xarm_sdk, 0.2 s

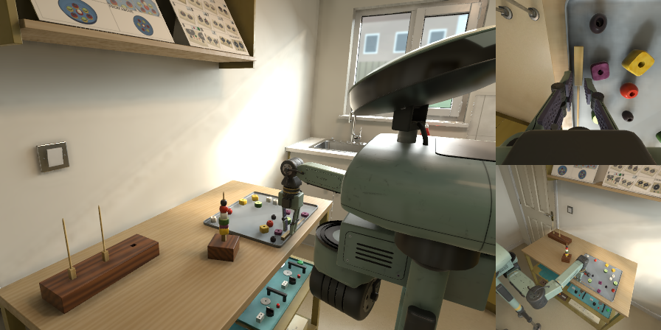R 532 -434 32, 0 0 -100, 100 -1 0, 20. Base. Camera 128 550 574, 50 -82 -27, -85 -52 1
arm.set_servo_cartesian([532.4, -434.2, 31.7, -179.8, 0.0, 89.5])
arm.set_gripper_position(143)
base.move(0.0, 0.0, 0.0)

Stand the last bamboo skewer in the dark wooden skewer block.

arm.set_servo_cartesian([532.4, -434.2, 31.7, -179.8, -0.1, 89.5])
arm.set_gripper_position(1)
base.move(-0.2, -0.1, 0.0)
